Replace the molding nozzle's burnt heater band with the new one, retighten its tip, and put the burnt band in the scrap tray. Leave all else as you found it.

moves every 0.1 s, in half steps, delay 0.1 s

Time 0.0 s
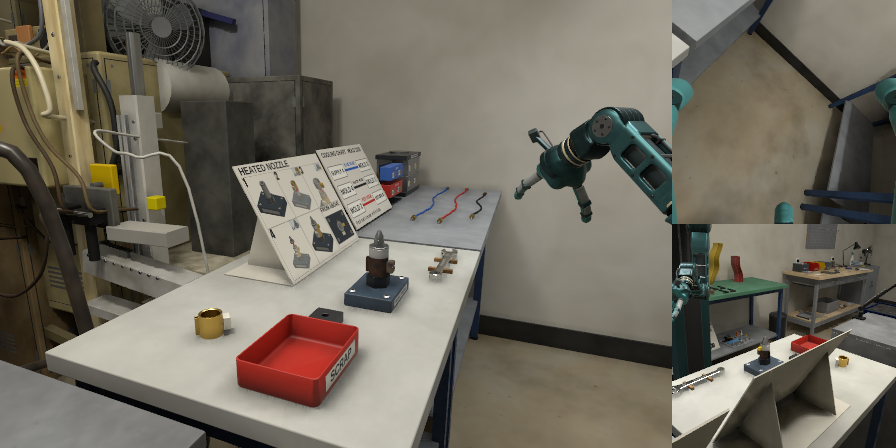C513 R625537490536556575593481469148t500416653i573542653m427542653e641536389

hold
R500494500
R500480500e500482500
R500464500e500464500
R500452500e498456501
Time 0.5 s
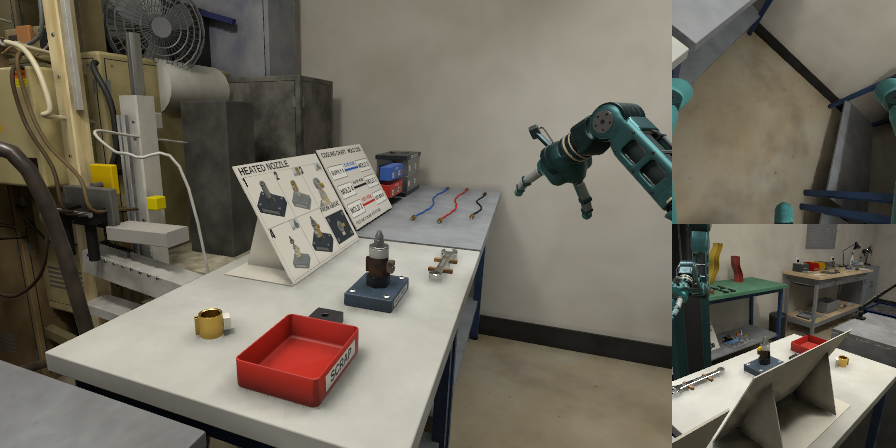C513 R625534490536556575593481469148t500416653i573542653m427542653e641535389

R500450500e498458504
R500454500e500458503
R500464500e500458497
R500476500e503462492
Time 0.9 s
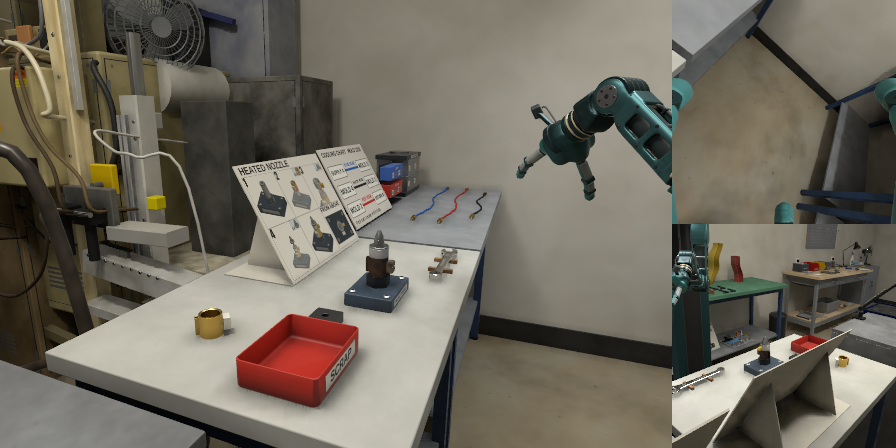C513 R625524490536556575593481469148t500416653i573542653m427542653e641526390

hold
hold
hold
hold
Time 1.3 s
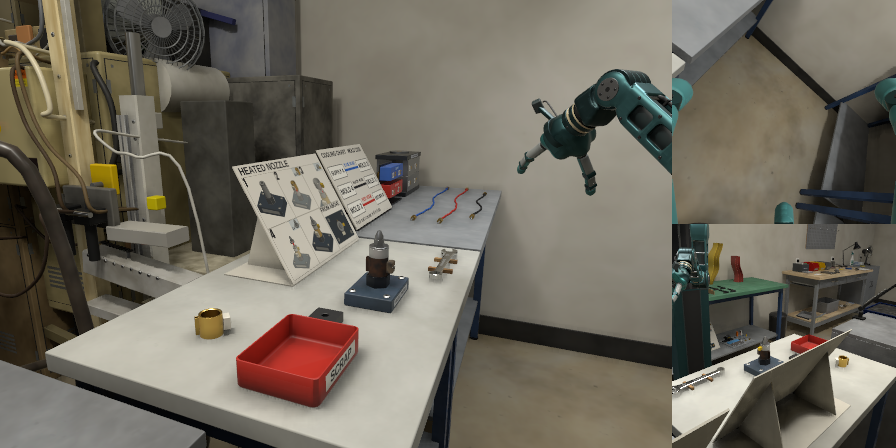C513 R625522490536556575593481469148t500416653i573542653m427542653e641521389

hold
B502500497
B510500485
B522499467
R495502504 B533499450
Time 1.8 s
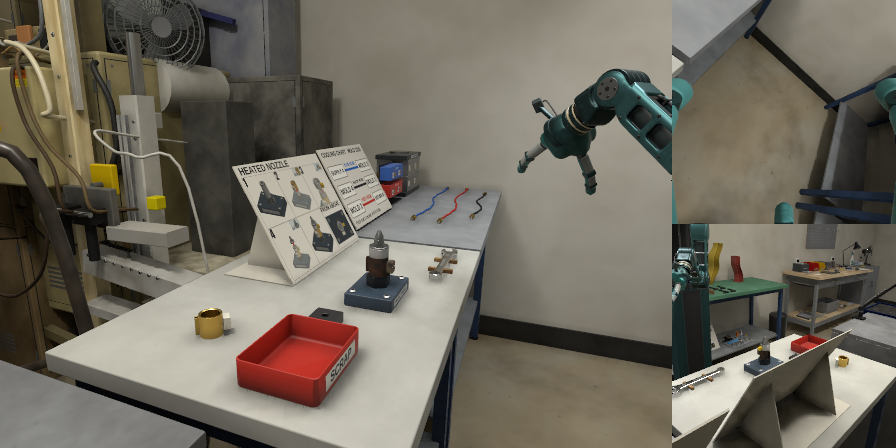C513 R627522491537556575593482468148t500416653i573542653m427542653e640521390

B539498442
R494504509 B540498439
B537498445
B528499458
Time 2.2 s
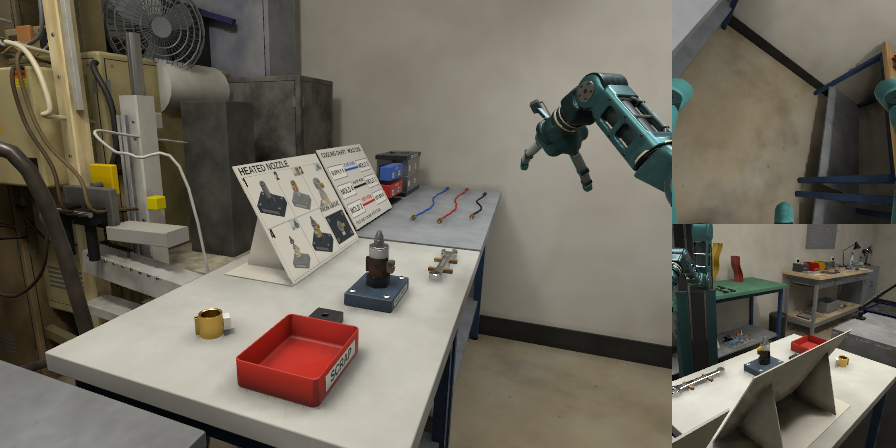C513 R633522505549556567586481453148t500416653i573542653m427542653e632521402

B516499476
R504496491
R501496491
hold
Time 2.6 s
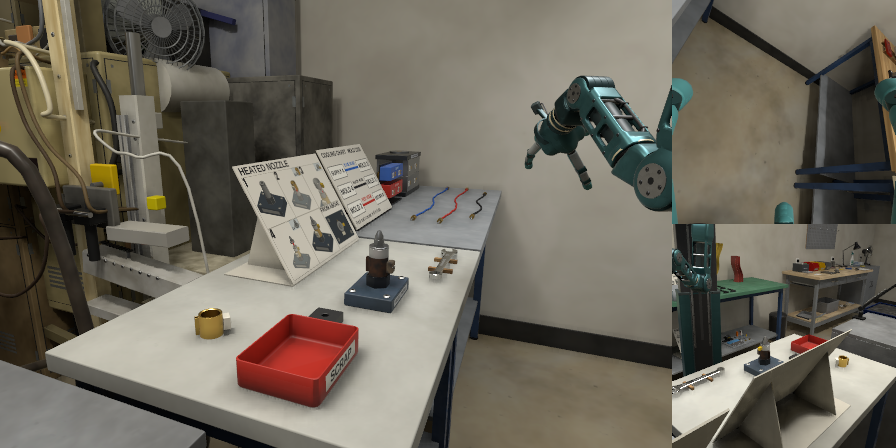C513 R639522512554556563582481446148t500416653i573542653m427542653e628521409

hold
hold
hold
hold
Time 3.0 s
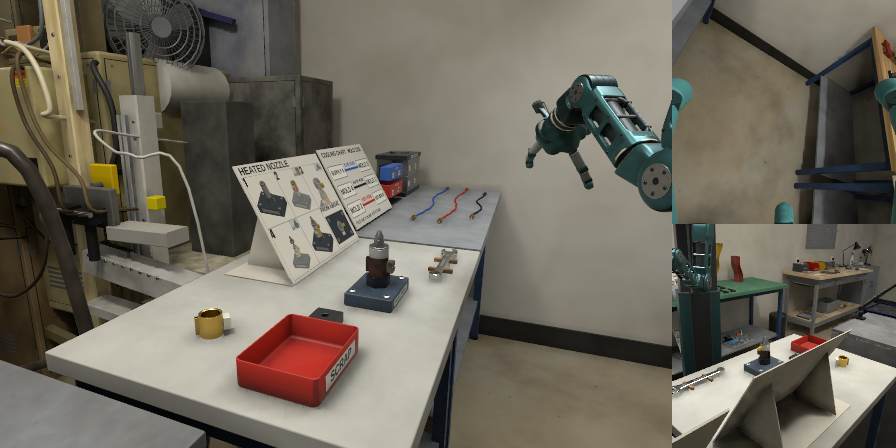C513 R638522510554556563582481446148t500416653i573542653m427542653e628521408

hold
hold
hold
R474500492499498504500t500505500i495497500m505497500
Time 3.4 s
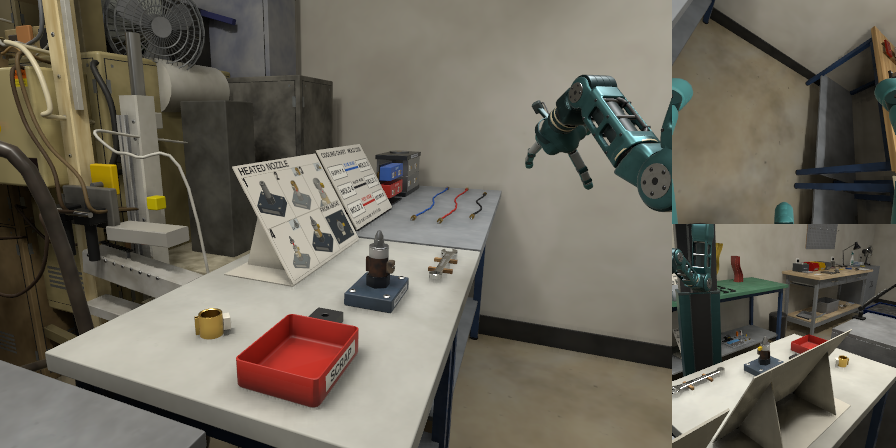C513 R639522510554556563582481446148t500416653i573542653m427542653e628521408

R449502482498496511500t500511500i491495500m509495500
R428504470497494515500t500511500i490494500m510494500
R416504464496492519500t500509500i491495500m509495500
R408506461495492521500t500506500i491495500m509495500
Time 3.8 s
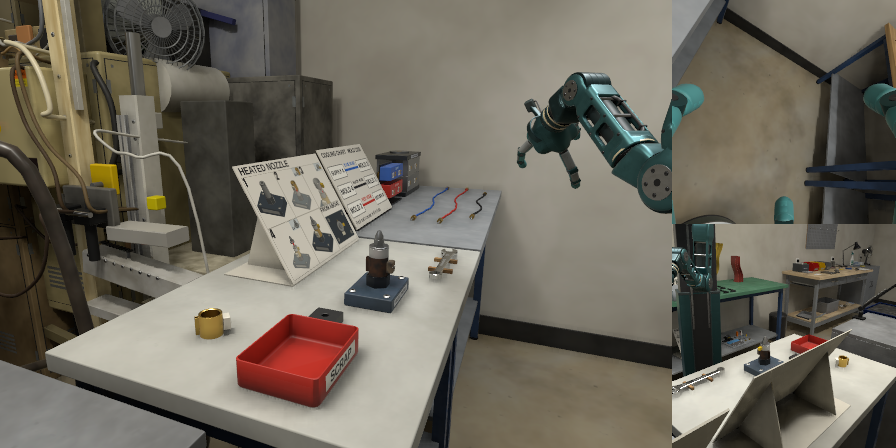C513 R629523507548560564585486449131t500426653i564537653m436537653e627521406

R407508462494492520500t500505500i491495500m509495500
R406510464494492520500t500505500i491495500m509495500
R406512464492492519500t500507500i491495500m509495500
R407512462490494518500t500508500i490495500m509495500
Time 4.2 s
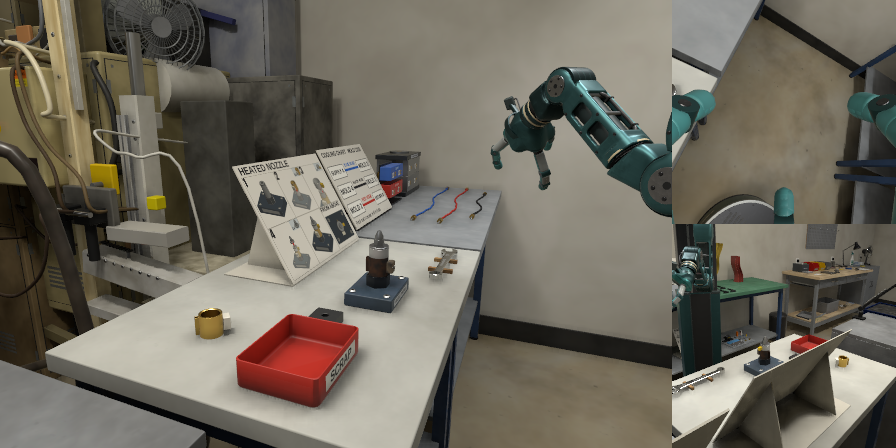C513 R609524498535569564589497454110t500434653i553531653m447531653e626521403

R407512462489494516500t500508500i490494500m510494500
R406512464486494517500t500508500i490494500m510494500
R406514464483494517500t500508500i490494500m510494500
R406516464481496516500t500508500i489494500m511494500
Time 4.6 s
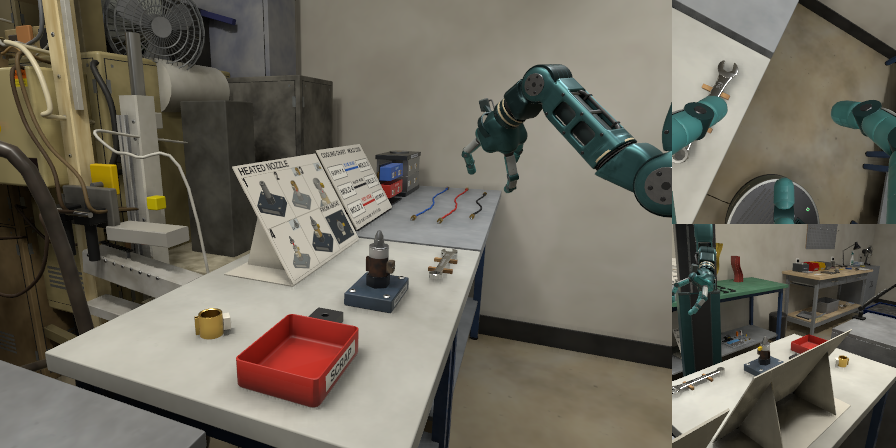C513 R588527490524577559591504458085t500443653i542524653m458524653e622521405

R406516464481496514500t500509500i489494500m511494500
R406516464476496513500t500512500i489494500m511494500
R406518464475496512500t500512500i490494500m511494500
R407520465473498511500t500513500i495497500m505497500
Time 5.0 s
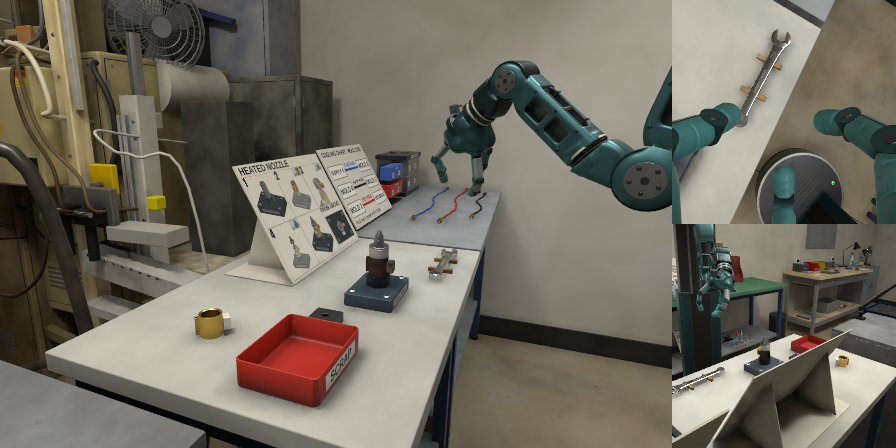C513 R568531481514587547591508460058t500455653i529517653m471517653e615520409

R407522465470498511500t500513499i496498499m504498499
R406524467470498511500t500502499i497498499m503498499
R408526468469498510500t500504498i491495497m509495497
R411528467467498509500t500505500i499500500m501500500
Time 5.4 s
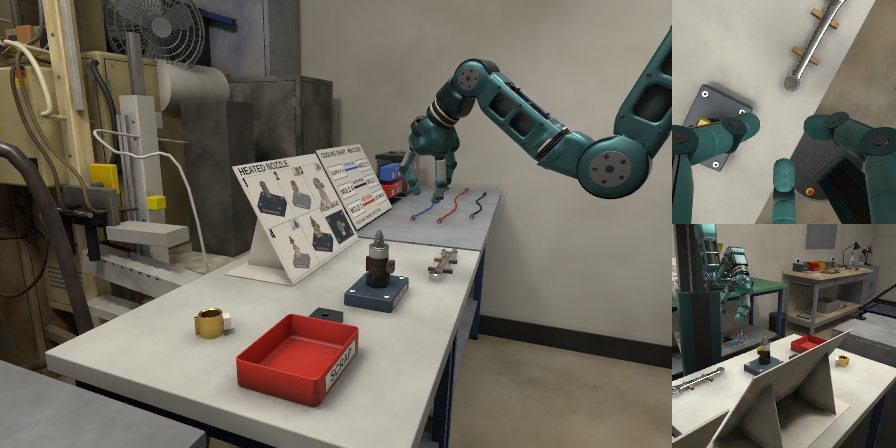C513 R547536473507596528591505459039t500469652i523513652m477513652e604516415

R415532468467498509500t500503501
R429532476473498508500t500503501
R448530481478498507500t500502499i497498499m503498499
R474518489t500507497i490494496m510494496
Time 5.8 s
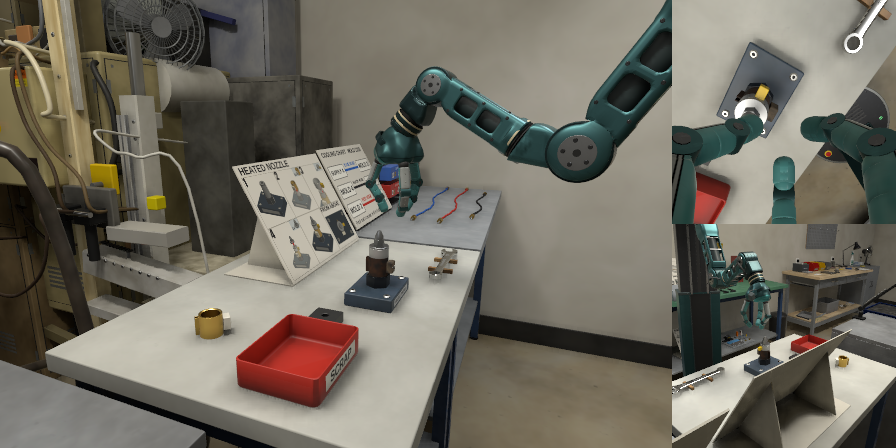C513 R529543466502600505592500460034t500472653i521512652m479512652e594510420

R492506497t500501500i501501500m499501500
hold
hold
R490520500499500502500
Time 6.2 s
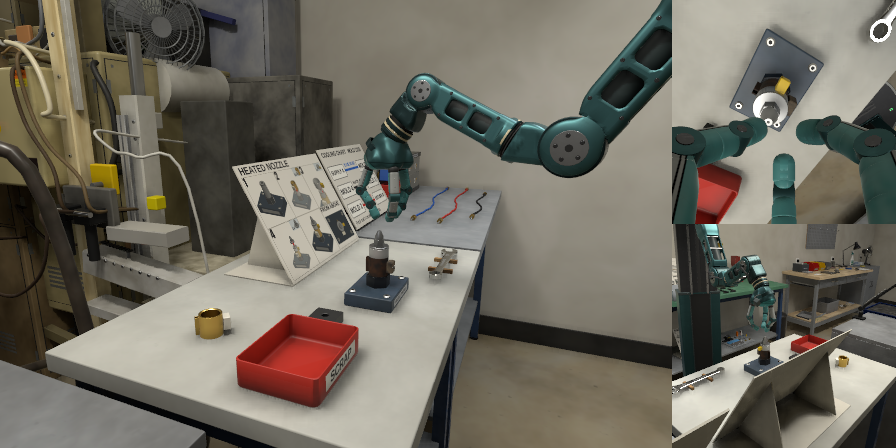C513 R526545464500600500592500460029t500475652i519511651m481511651e593509421

R480540501
R481548499
R487544501
R496538499
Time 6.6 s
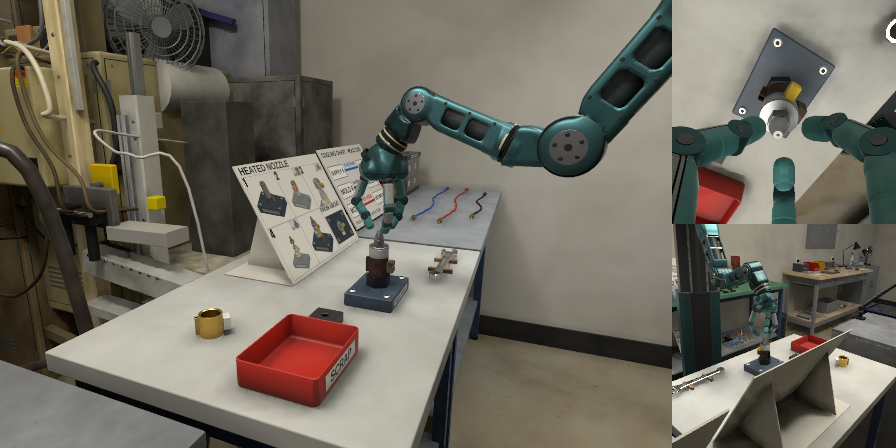C513 R523552464500600500592500460034t500475652i522513652m478513652e592509421

R500528500
hold
R502504501
hold
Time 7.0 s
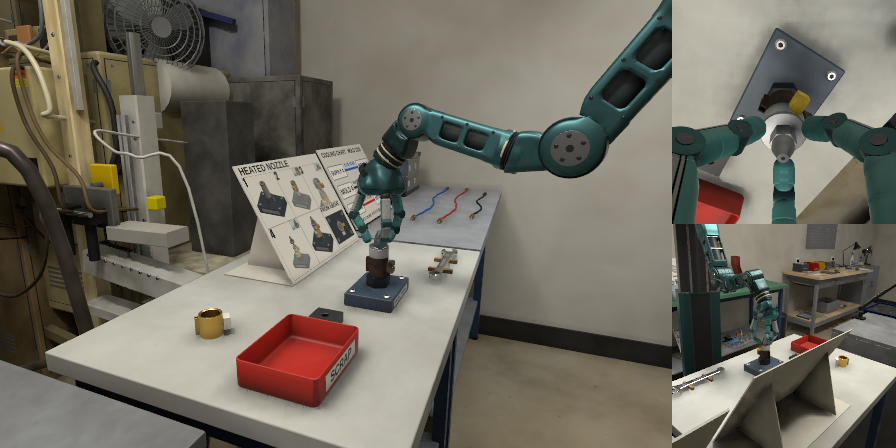C513 R522558464500600500592500460034t500475652i522513652m478513652e592509420

hold
Rt500502500i499499500m501499500
Rt500504500i497498500m503498500
Rt500504500
Rt500504500i497498500m503498500
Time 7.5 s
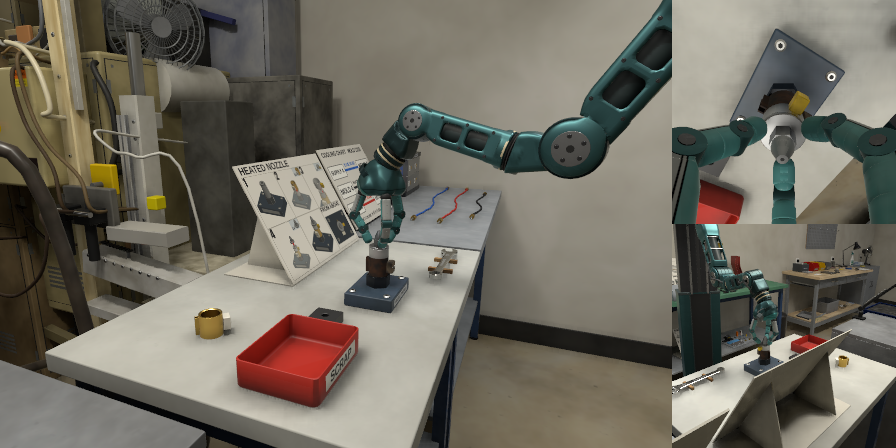C513 R522558464500600500592500460031t500477652i521512652m479512652e593510420

R500500500500498500500t500504500i497498500m503498500
Rt500504500i497498500m503498500
R500500500500500500500t500504500i497498500m503498500
Rt500504500i497498500m503498500
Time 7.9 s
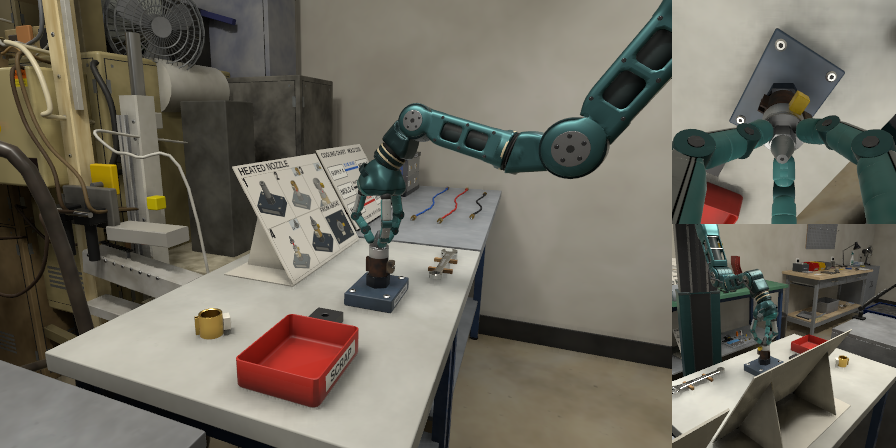C513 R522558464500600500592500461022t500482652i517510652m483510652e593510420

Rt500499500i497498500m503498500
Ri497498501m504498501
Ri496498500m499500500
Rt500504499i497498498m503498498
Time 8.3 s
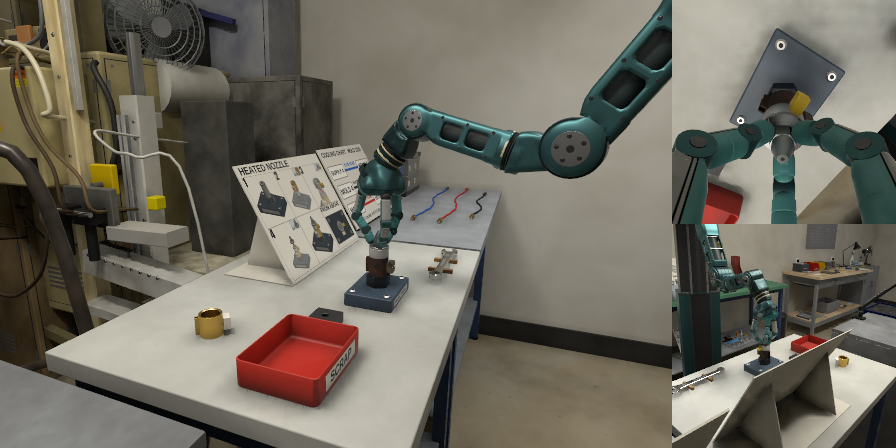C513 R522558464500600500592500461017t500481653i514508653m486508653e593510420

Rt500509497i492495495m508495495
R498500499500494500500t500511496i490494494m512493494
R500500500500482500500i490494494m511494494
R500500500500452500500
R500500500500422500500
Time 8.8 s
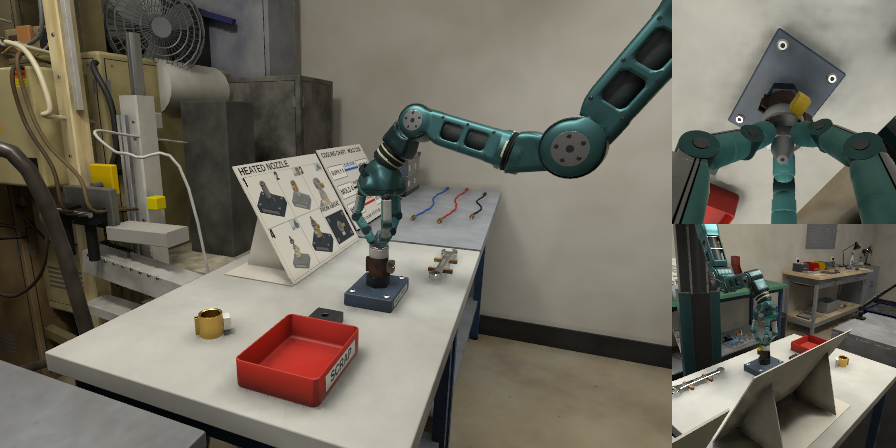C513 R522558464500600500594500466014t500484652i513507652m487508652e593509421

R500500500500408500500i489494494m511494494
R500500500497404501500i490495495m510495495
R500500500497402501500
R500500500500402500500t500510495i489494494m511494494
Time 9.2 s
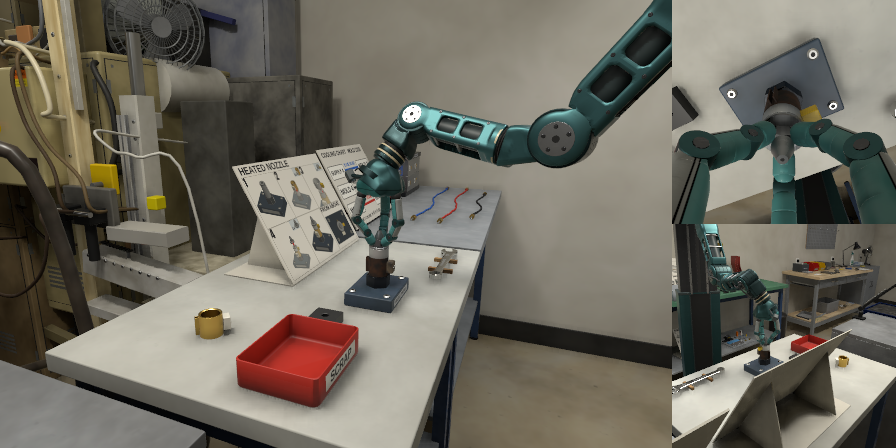C513 R522558464500600500596500528014t500484652i513507652m487508652e590505427

R501500498500404500500t500509496i490495495m510495495
R501500498500406500500m510495495
R501500498498414499500m510495495
R501500498498424499500i490495494m510495495
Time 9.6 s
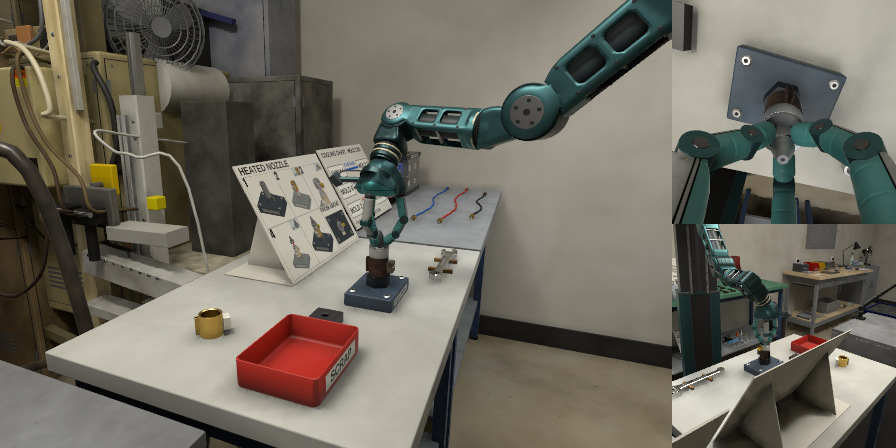C513 R522558464500600500554500584014t500484652i513507652m487508652e582494436

R501500498500440500500m510495495
R501500498500466500500m510495495
Ri490495495m510496495
Rt500510495i488494494m512495494
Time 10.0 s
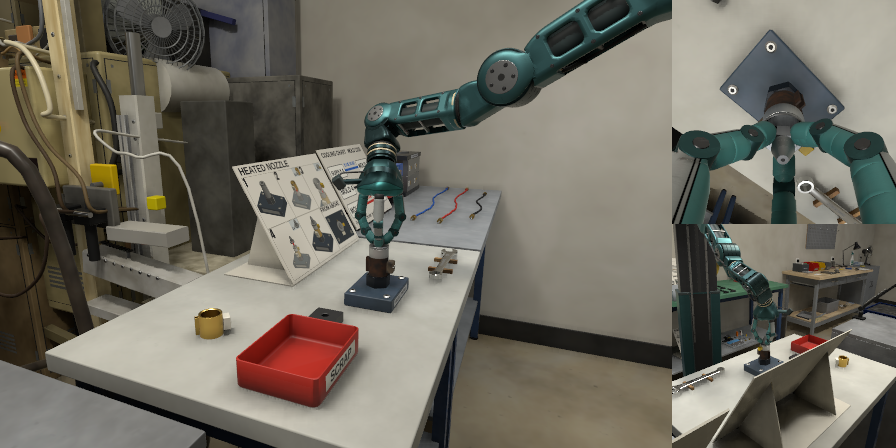C513 R522558464500600500514500599014t500484652i513507652m487508652e573481442

Rt500511495i487493493m514494493
R501500498500504500500t500507497i492496496m508496496
R501500498500508500500t500501499i499499499m501499499
R501500498500524500500t500499500i501500500m499500500
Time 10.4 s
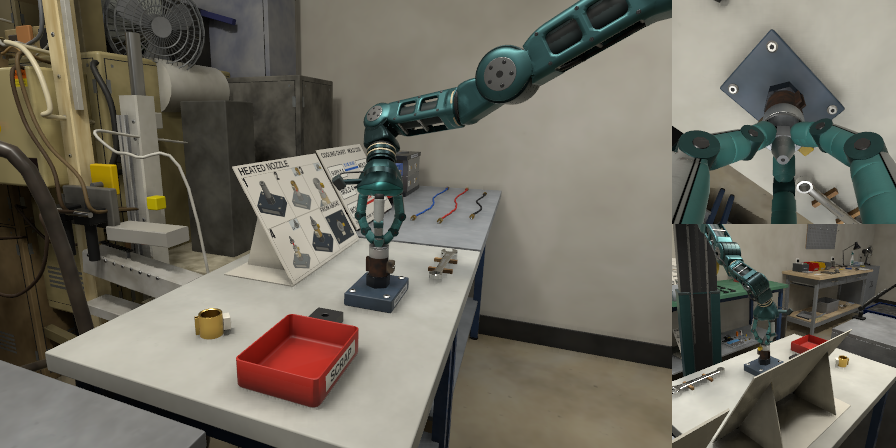C513 R522558464500600499515501599014t500484652i513508652m487508652e573481442

R501500498501554498500t500498500i501501500m499501500
R503500499500576500500t500498500i501501500m498501500
R502500501500590500500t500497500i502501500m498501500
R500500500500596500500t500497500i502501499m498501500
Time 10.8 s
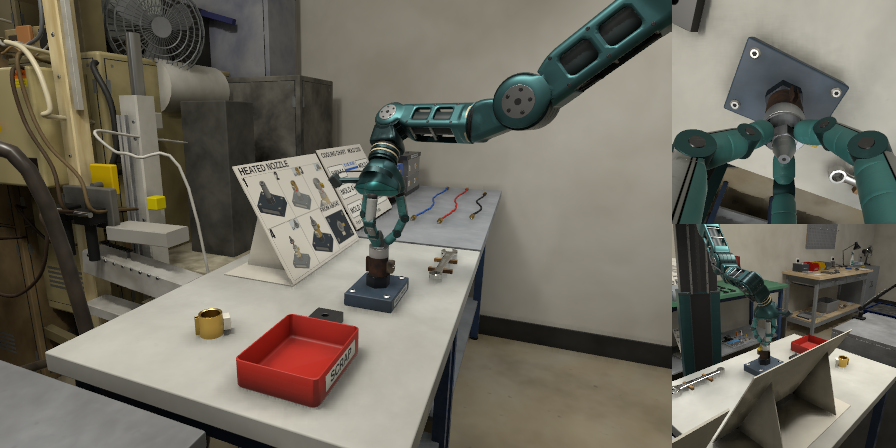C513 R522558464501600499554500584020t500481652i516509652m485509652e580492438

R500500500502598501500
R501500498502598501500
R499500497502598501500i501501500m499501500
R498500499502598501500i501501501m498501500
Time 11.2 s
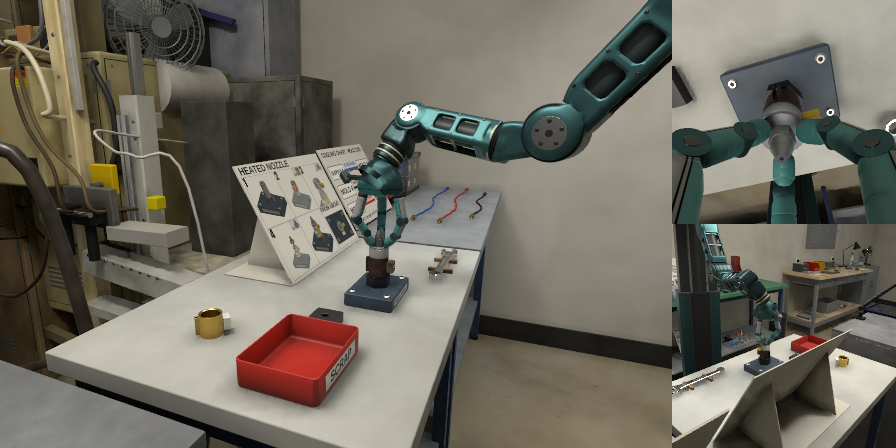C513 R522558464500600499596500527024t500479652i517510651m483510652e589504429

R498500499500598500500
R500500500500590500500t500499500
R498500499502556501500
R498500499502522501500
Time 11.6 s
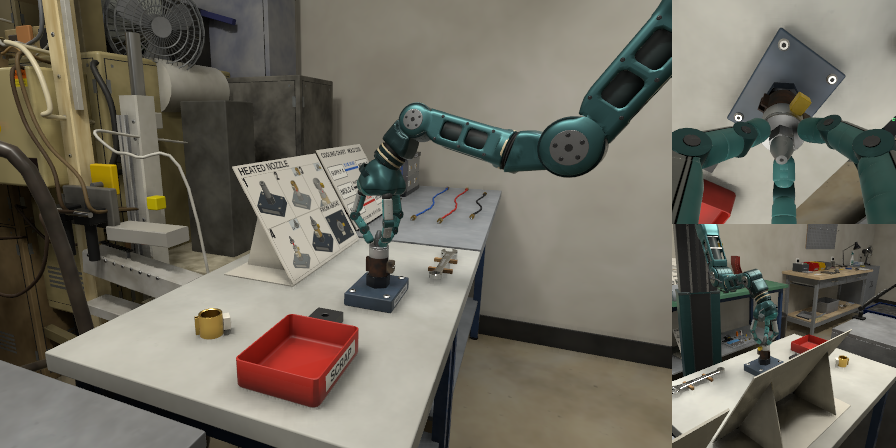C513 R522558464499600499592500462026t500478652i519511652m481511652e593509421

hold
hold
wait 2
R501502498
hold
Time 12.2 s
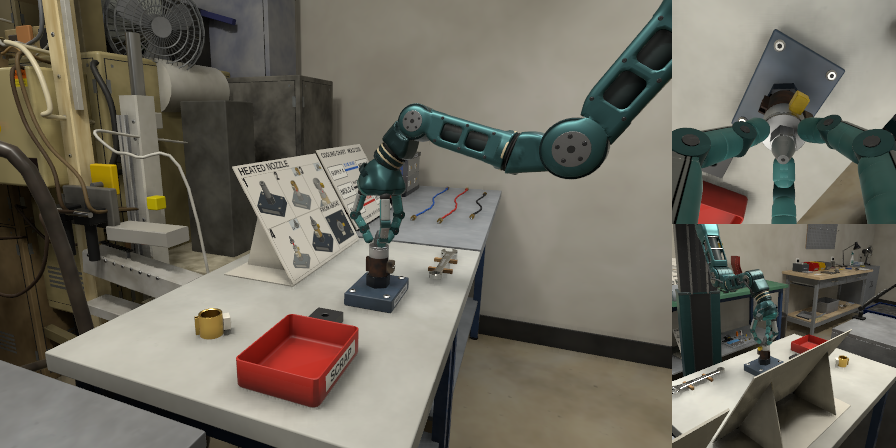C513 R522558464499600500591501458027t500478652i519511652m481511652e593510420

hold
hold
Rt500504500i496498500m504498500
hold
Rt500504500i499500500
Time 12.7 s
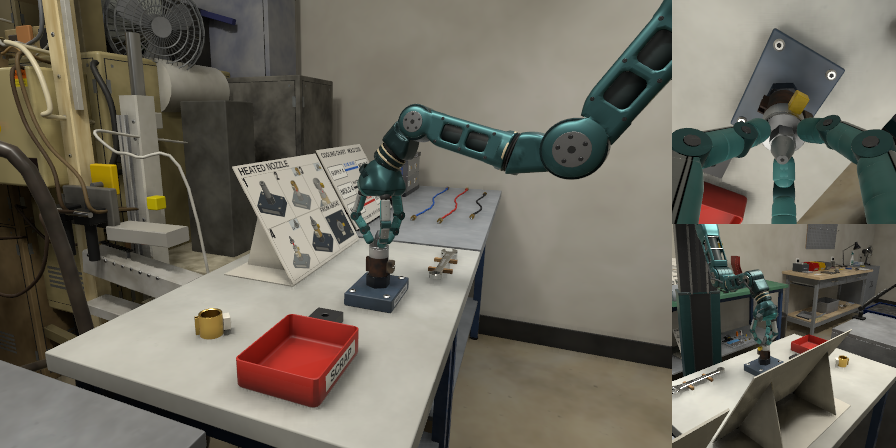C513 R522558464499600500591501458024t500480652i518510653m483510652e593510420

Rt500505500m504498500
Rt500499500i501500499m504498500
Rt500501499i498499499m501500499
R501502498500496500500t500506497i491495496m506497496
R502500501500490500500t500511495i486492493m511494493
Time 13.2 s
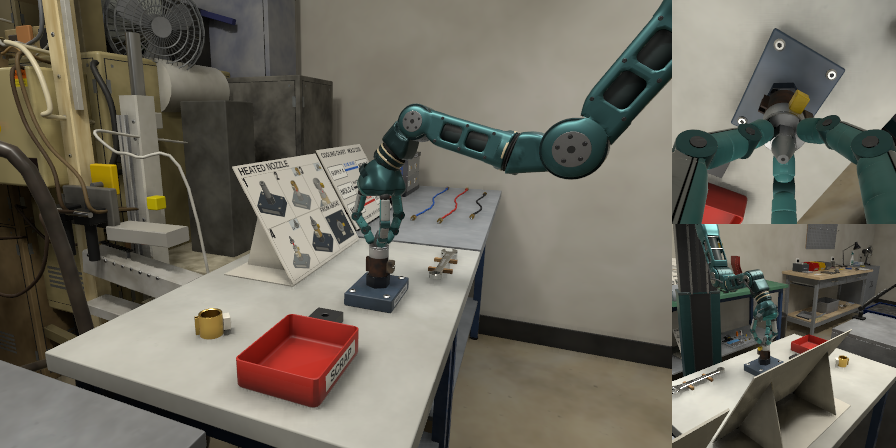C513 R522558464499600500591501458020t500481653i518510652m486508653e593510420

R502500501498468499500t500508497i492495496m507496496
R502500501498436499500t500509497i492495497m508495496
R503500499500412500500t500509496i491495496m509494495
R503500499500402500500t500510495i490494494m511493494
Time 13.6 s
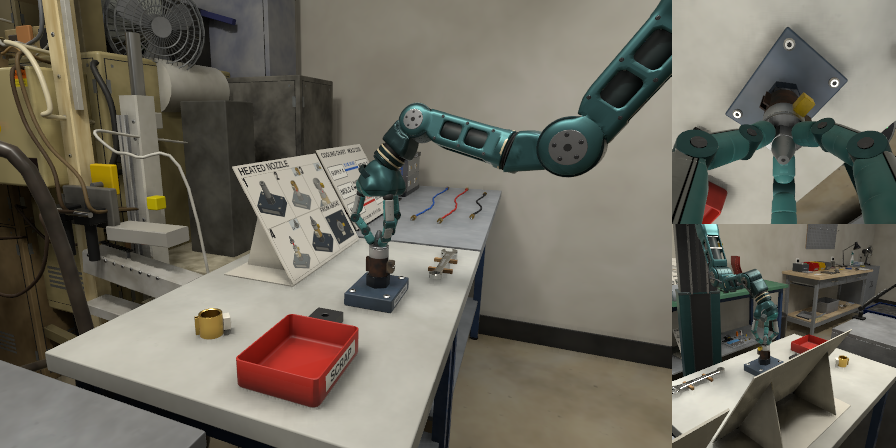C513 R522558464500600499598500482016t500483652i514508651m487508651e592509422

R502500501500400500500t500512494i488493493m512492493
R500500500498400499500t500513494i487492492m513492492
R500500500498402499500m513492493
R500500500497402501500m513492493
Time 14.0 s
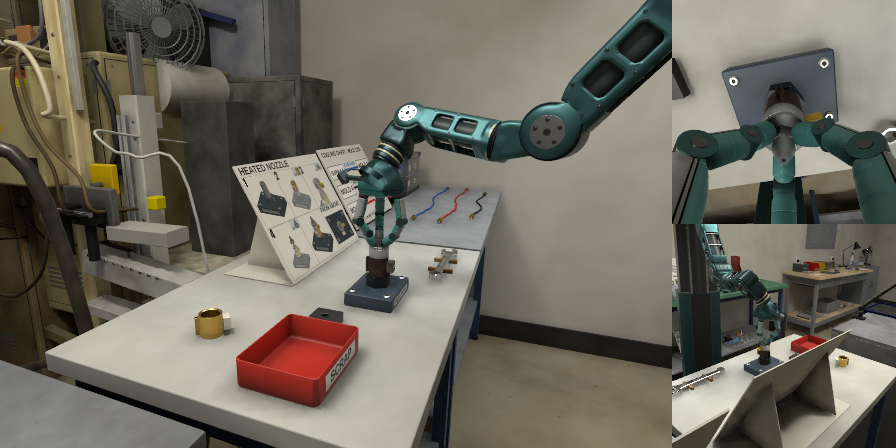C513 R522558464500600500586500551015t500484652i514508651m487507651e588502430

R500498500497406501500t500512495m513492493
R500498500500416500500
R500500500500426500500
R501500498500452500500
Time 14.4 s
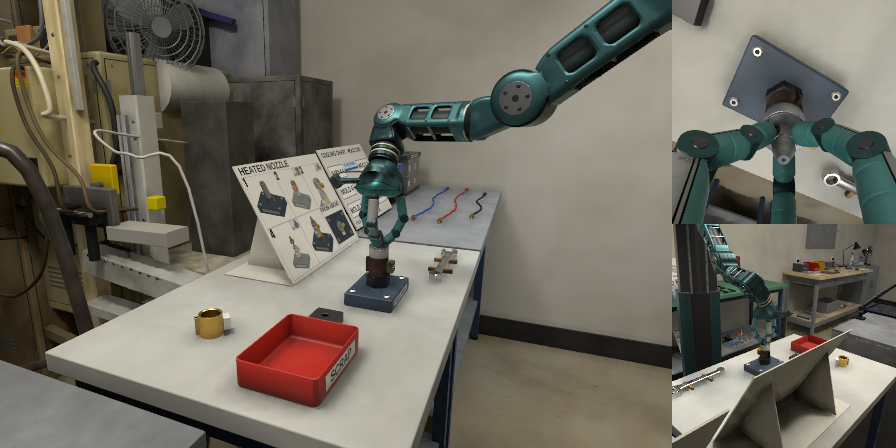C513 R522558464500600500534500594015t500484652i514508651m487507651e578489439

hold
hold
hold
R501500498500506500500t500507497i492495496m507495496
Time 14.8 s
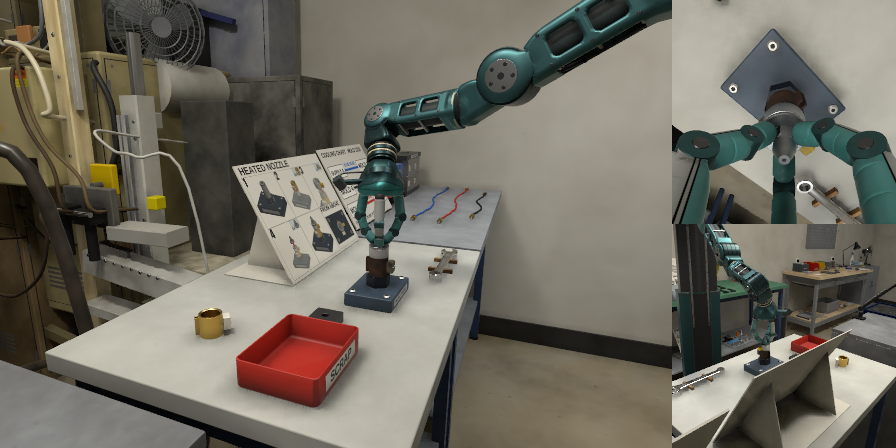C513 R522558464500600500514500599014t500484652i514508651m487507651e573482442

R501500498500516500500t500501500i499499500m501500500
R500500500500544500500t500499500i501500500m499500500
R500500500501574498500t500498500i501501500m499501500
R501500498500590500500t500497500i502501500m498501500
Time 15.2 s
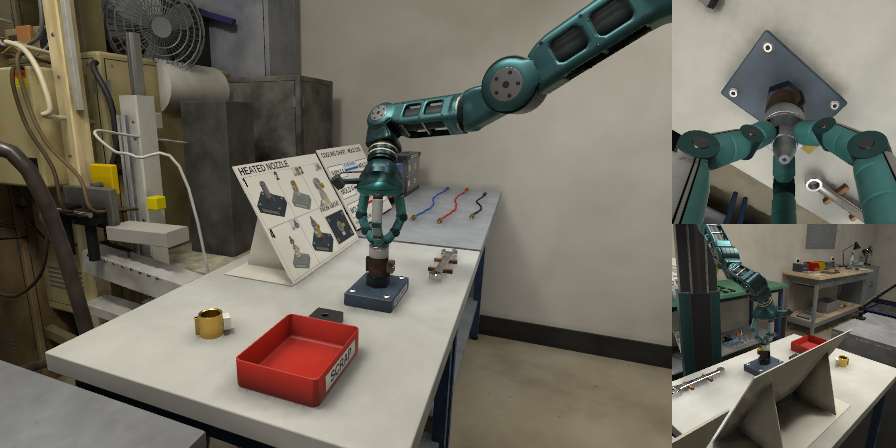C513 R522558464500600499529501596017t500483652i515509652m486508652e577487440

R500500500500596500500t500497500m498501500
R500500500500598500500i501501500
R500500500502598501500i501500499
R501500498502598501500i500500499m499501500
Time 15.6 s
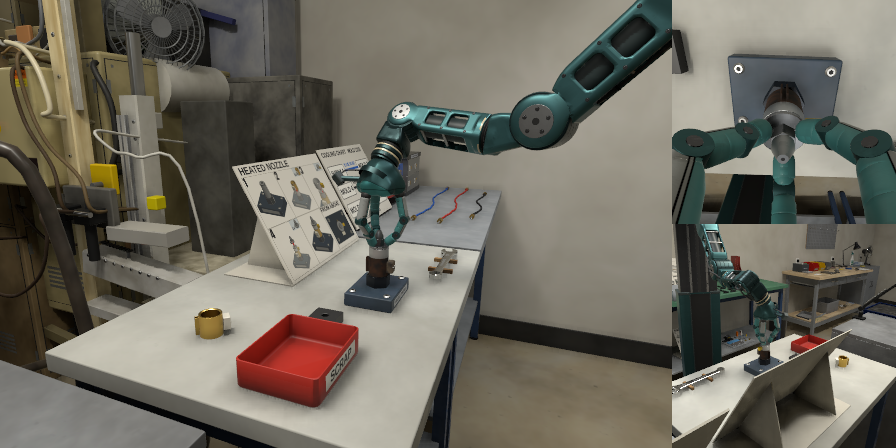C513 R522558464501600499583500555022t500480652i517510652m484509652e587501432

R501500498502598501500t500499500i501500500m498501500
R499500497500598500500
R498502499500594500500t500499500i501501501m498501500
R498500499502564501500m498501501
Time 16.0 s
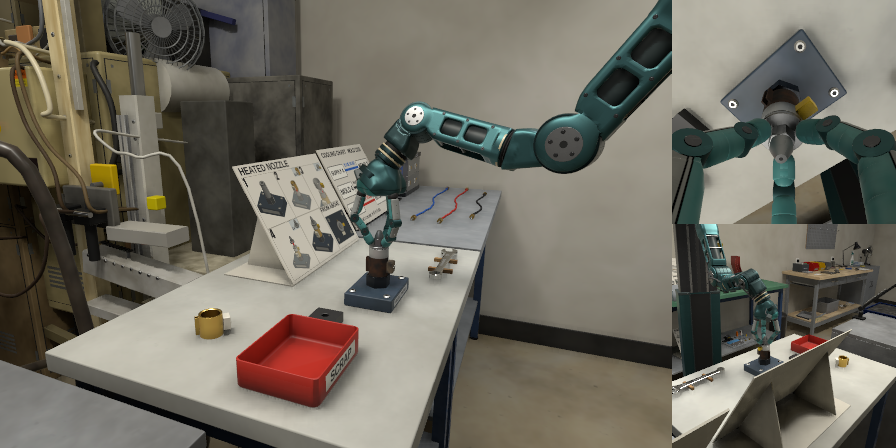C513 R522558464500600499599500486024t500479652i517510651m483510652e592509423

R498500499502526501500
hold
hold
Rt500501500m502499500
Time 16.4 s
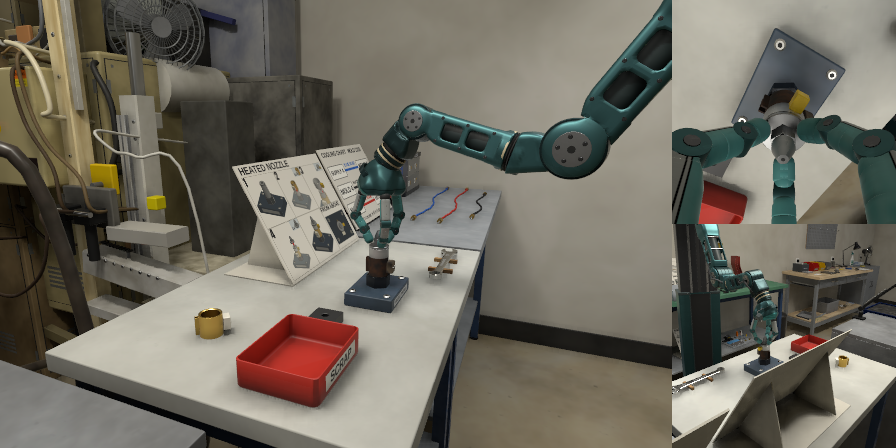C513 R522558464499600500591501458026t500479652i518510652m481511653e593510420

Rt500505500i497498500m505497500
hold
Rt500505500i496498500m500500499
Rt500499499i496498500m500500499
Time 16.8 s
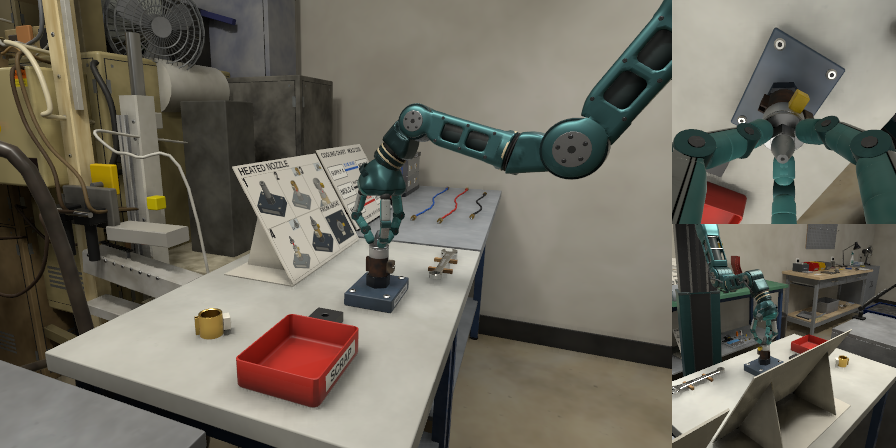C513 R522558464499600500591501458022t500481653i516509652m483510653e593510420

Rt500503498i498499499m504498498
Rt500507497i493496497m509495497
R500500500500496500500t500510496i491495495m512493495
R500500500500488500500t500510496i490494494m512493494
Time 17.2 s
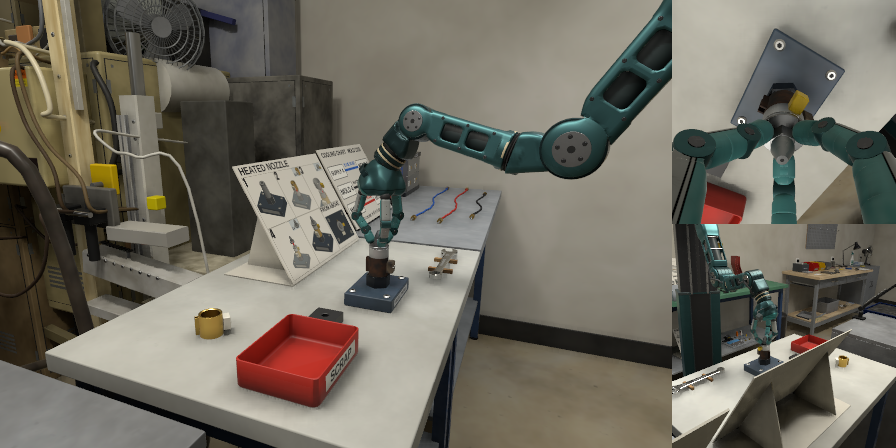C513 R522558464499600500591501458018t500482652i515508652m485509652e593510420

R501500498500460500500t500510496m511494495
R501500498500426500500
R500500500498406499500i490494494m511494494
R500500500498402499500t500512495i488493493m512493493
